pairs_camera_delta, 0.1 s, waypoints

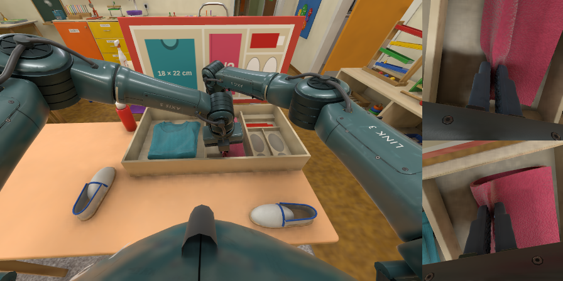R 35 -93 650, 13 57 81, 99 -12 -7, 7. L 45 29 530, 12 48 87, 99 -11 -7, 8. Base. Head -3 45. Camera 445, 0 -71 -71

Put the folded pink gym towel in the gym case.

R: position x=-6 y=+8 z=+8 rotation rx=+0.0 ry=-2.0 rz=+2.0 grip=-3 | L: position x=-4 y=+8 z=+8 rotation rx=+0.0 ry=-1.0 rz=+1.0 grip=-3 | base forward=+1 left=+1 turn_left=+0.0 | head pan=+1.0 tilt=+0.0
